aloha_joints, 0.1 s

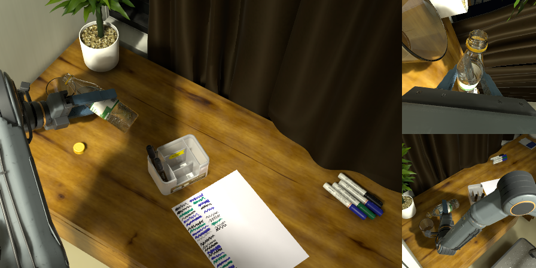R joints -52 52 100 -90 75 -101, 647 328 105, 83 -50 -23, 3 -37 93, 61. Torso joints 568. Camera -92 -305 1362, 51 24 -82, 51 -86 6
[-0.915, 0.914, 1.750, -1.564, 1.315, -1.758, 0.48, 0.568]

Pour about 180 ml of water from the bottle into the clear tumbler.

[-0.919, 0.931, 1.740, -1.571, 1.346, -1.779, 0.36, 0.568]
